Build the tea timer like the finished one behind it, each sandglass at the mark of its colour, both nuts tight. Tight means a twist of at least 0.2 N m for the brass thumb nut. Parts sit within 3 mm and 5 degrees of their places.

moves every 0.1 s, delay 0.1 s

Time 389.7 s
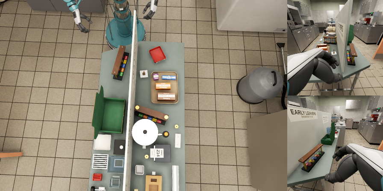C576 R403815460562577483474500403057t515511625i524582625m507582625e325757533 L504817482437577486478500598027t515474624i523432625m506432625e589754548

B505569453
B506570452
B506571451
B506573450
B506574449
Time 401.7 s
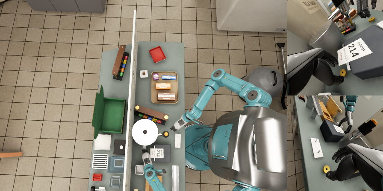C576 R558860283500600501416500446042t515518625i524575625m507575625e621802355 L503860229500600500535500407042t515482624i524425625m506424625e540757172

hold
hold
R500503500 L500503500
R500507500 L499507501
R499512500 L498512501
R499515500 L498515501
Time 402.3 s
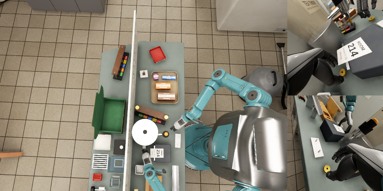C576 R558862283500600500416500446042t515518625i524575625m507575625e622802354 L503862229500600500536500407042t515482624i524425625m506424625e540758173

R500517500 L499517501
R501516499 L500516500
R500512500 L500512500
R500508500 L500508500
L500504500
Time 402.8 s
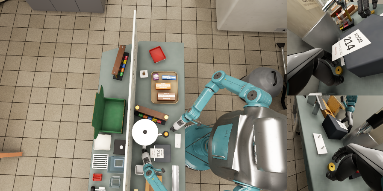C576 R558869283500600500416500446042t515518625i524575625m507575625e622805352 L502869229500600500535500407042t515482624i524425625m506424625e541766175

R500501500
hold
hold
R500501500t500503500i500498500m500497500 L500501500t500497500i500503500m500503500
R500502500t500506500i500496500m500495500 Lt500495500i500505500m500505500
Ri500496500m500495500 L500501501t500495500
